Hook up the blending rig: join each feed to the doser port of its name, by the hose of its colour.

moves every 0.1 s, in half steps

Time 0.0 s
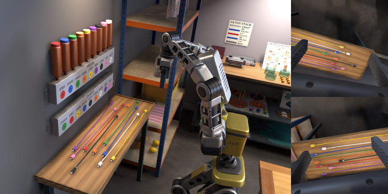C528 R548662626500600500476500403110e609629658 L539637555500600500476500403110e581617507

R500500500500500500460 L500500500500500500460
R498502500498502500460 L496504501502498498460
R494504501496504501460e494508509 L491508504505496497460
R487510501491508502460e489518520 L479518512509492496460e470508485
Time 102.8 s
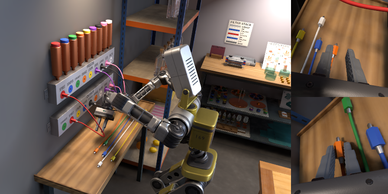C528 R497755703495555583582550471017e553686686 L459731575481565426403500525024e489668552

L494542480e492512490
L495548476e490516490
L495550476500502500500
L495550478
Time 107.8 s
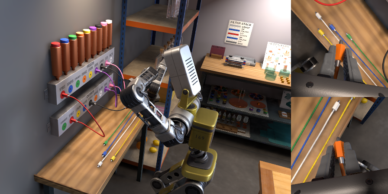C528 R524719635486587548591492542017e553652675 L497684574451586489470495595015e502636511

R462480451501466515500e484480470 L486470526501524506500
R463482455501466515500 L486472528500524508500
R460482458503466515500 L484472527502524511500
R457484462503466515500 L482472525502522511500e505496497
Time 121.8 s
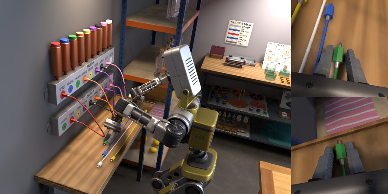C528 R512755722515565575595513471024e568686694 L468755584469564430406488531024e492680562

R495516503493500474500 L496516501493500476500
R498512502496500483500e472500488 L498512502496500483500
R500508500496500489500 L500508500496500489500
hold
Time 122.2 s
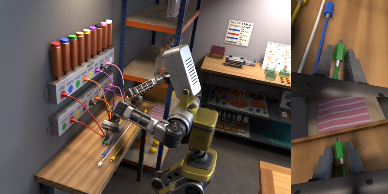C528 R512757722522565573596500470024e562686692 L468757584477565427405500531024e492685563

hold
hold
R500500500500500500476 L498500500500500500476
hold
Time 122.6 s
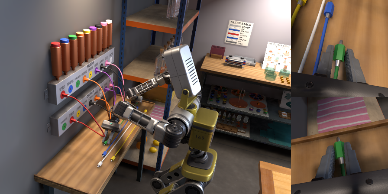C528 R512757722523565573596500470017e562687692 L467757584477565427405500531018e492685563

hold
hold
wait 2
R500498500501500504500 L502498500501500504500e504486501
R502496500502500509500 L502496500502500509500
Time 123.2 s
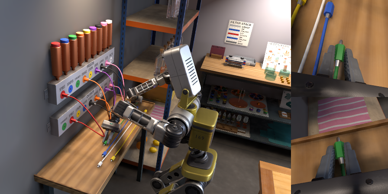C528 R512757722521565573596502470017e562686692 L468757584475565428405498531017e492684563

R504490499505500515500 L504490501505500515500
R502488498507500524500 L504488499507500522500
R504484499510500531500 L504484499510500529500
R507482497511500533500 L504480499511500535500
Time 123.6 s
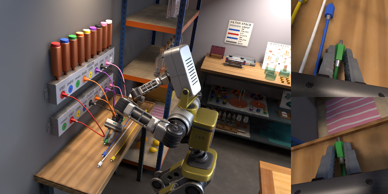C528 R513754721509564577593522471017e568685694 L469754584463563432407479530017e492679562

R507480497511500535500 L507480497513500536500
R507478497510500537500 L509480498511500535500
R510472494508500537500 L513480495509502533500
R514466491504498538500 L518482492510504531500e515468507
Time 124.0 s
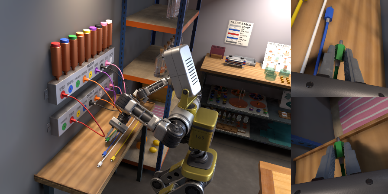C528 R514748720492558581584548474017e579685697 L471750583447557438416454529017e493673562

R522452484498494536500 L528484486509506526500e515470507
R530440476493490533500 L540486484505510522500
R536430465485486523500 L550488478503514513500
R540426456477480511500 L555490475501516506500
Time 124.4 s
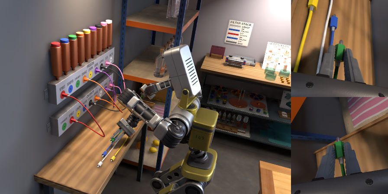C528 R521735714472561574574563476017e599686699 L480747579434552445426441533017e496667563

R538430449473478500500 L553492475500516500500
R536438447473476492500 L548490478501516496500
R532446446474474486500 L542488478500512490500
R529452445475474482500 L538486478499512487500
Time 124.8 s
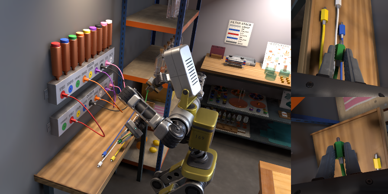C528 R529722702464575555581554479017e615688696 L490744574431555453428444541017e497663562

R525456444478474479500 L534482477500510484500
R521458441480474477500 L528478475500510482500e495466466
R517458432484472478500 L522474472499510477500
R510456424486472479500 L519468469500510473500
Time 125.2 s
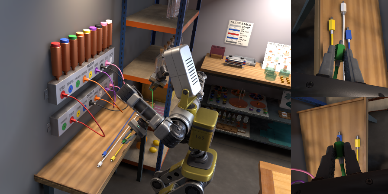C528 R533712689467587538592539490017e615686696 L496739568436565458424456548017e495656554

R500454414491472477500 L512462466498508471500
R492454406494472480500e436434504 L506460462497508469500
R485456402498474483500e429422497 L500460463497508469500
R481456402501476486500 L496460464497508469500
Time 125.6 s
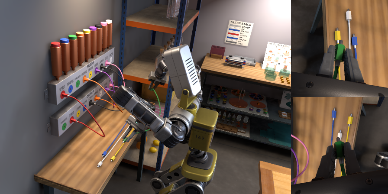C528 R531702669473592529596526508017e602673697 L497731561450577461419475553017e492649534

R474458402504478491500 L491460465496510471500
R470460403506478493500 L487462464498512473500
R466460404505478495500 L485464464498514473500
R464462404506476499500e424428453 L483466464497516475500
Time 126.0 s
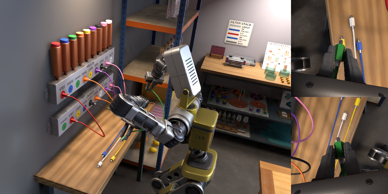C528 R525694648473592529595520525017e584657691 L494722553464586464421493561017e492649512

R461464406506476501500e430434446 L483470464496518479500
R461464407506476501500e433442440 L481472463498520481500
R457464409505476503500e436452437 L478474462498524483500
R455464408505476505500e442458436 L476476462497526485500
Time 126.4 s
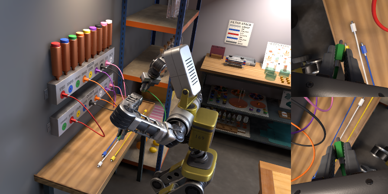C528 R516686627466590528588520543017e569644678 L490717545471590467432504573017e494652495

R452466410505476507500e447464435 L473482463499530487500
R450466411504474509500e453470436 L470486467498532489500
R449466413503474513500e458478440 L466488470499536494500
R449468417503474513500e463484443 L463490473501538496500
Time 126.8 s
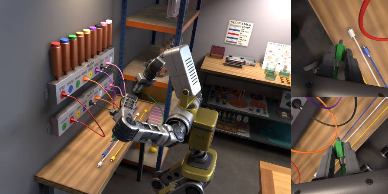C528 R505678608455586524577524559017e558637664 L483714538470592475453509588017e499658481

R449470423501476515500e468488448 L462494477500538500500
R450472428501476515500e473490455 L461498483502538502500
R453476436500478516500e478494462 L459500489503538505500
R452478440498478518500e483498467 L459502493504536509500
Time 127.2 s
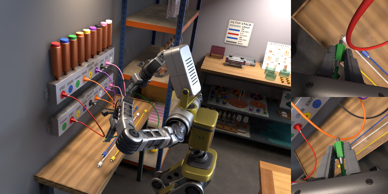C528 R494673593442580516563531572017e552635653 L474713534462591486479506598017e503665472

R452478447498480520500 L457502499508536512500
R455480453498480520500 L456500505509534514500
R454484457497482522500 L456500507508532518500
R450486465497484522500 L457500509510532521500
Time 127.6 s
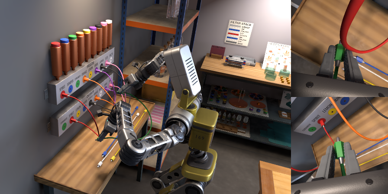C528 R484669583429570505546541579017e548636648 L465713535450587502504499600017e507672465

R449488472498484520500 L459502509514528521500
R446490478498486518500 L461500512515524526500
R438492484496488518500 L458498515514522528500
R430492493497490516500 L453496518514518528500
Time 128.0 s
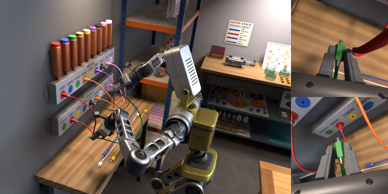C528 R471666579420560497532547582017e544639647 L456713538437575521523492597017e513680459

R417494506497492514500e480522500 L439496526515514526500
R407496514498494510500e474526496 L426496537512510521500
R401498523499496506500e469530491 L416498545508506512500
R403500530e470530485 L414500549503502505500e446462550
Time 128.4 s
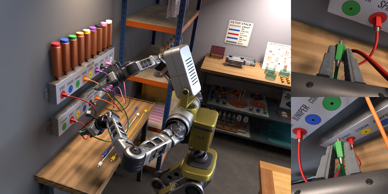C528 R451666583417556493526550582017e538644645 L439713546430565531530488595017e508679462

R416500527e473528482 L424500541e450466550
R434498520e478524481 L438498531e462476541
R456498513e485516486 L457498519e476486527
R474500509e492510492 L475500511e486492517
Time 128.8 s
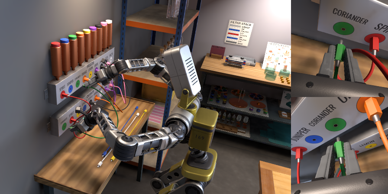C528 R438666587417555493526550582017e533649641 L427713552430564530530488595017e500674471

R489500506e497504497 L489498506
hold
hold
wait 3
R500498498
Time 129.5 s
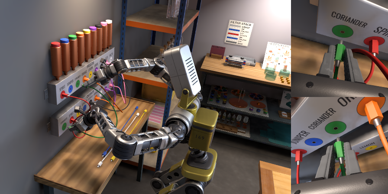C528 R437666587417555493526550582017e533650641 L426713553430564530530488595017e499673473

hold
hold
R502500500
hold
R500500502
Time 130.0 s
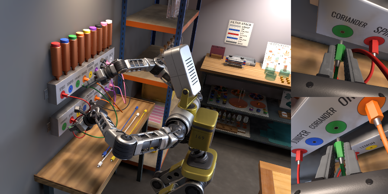C528 R438665587417555493526550582017e533650641 L426713553430564530530488595017e499673473

R493500503498498500500 L494500501
R487498503 L489500504500502498500
R482498506500498500500 L482502506499502496500
R480498506500498500500 L480502508499502494500
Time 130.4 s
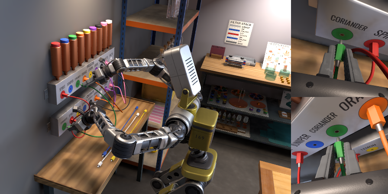C528 R435665588417555492525551582017e532651640 L424713553431565531530488594017e498672474

R480500508 L480500508499502496500
R480500506 L480500506
R485500505 L485500505
R487500503 L485500505
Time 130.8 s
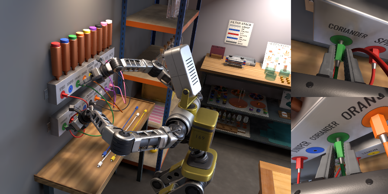C528 R432665589418556491525551582017e530653638 L421713554433567531531488594017e496672477

R487500505 L485500505
hold
R487500505500500502500
hold
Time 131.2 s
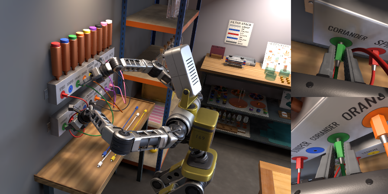C528 R432665589418557490525550583017e530653638 L420713555433567531531488594017e496672477

hold
L483500504489500506500
L474500507482500508500
L470500508497500503500
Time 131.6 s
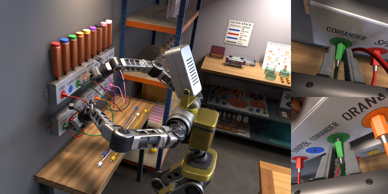C528 R432665589418557490525550583017e530653638 L420713555432569526531495595017e494670480

L468502507519500498500
R487500503 L468502507531500497500
R485502505 L472502506529498496500
R477504509495500505500 L483504504507498504500
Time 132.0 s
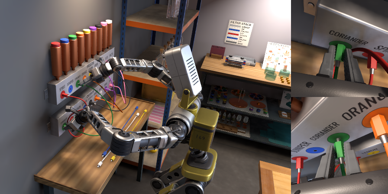C528 R432665589418557490525550583017e530653638 L419713555436567537530479593017e495673477

R466506515488500508500 L487504503485500511500
R461506518479502510500 L491504502484500509500
R465506519473502510500 L493506503493500505500
R465506519470504514500
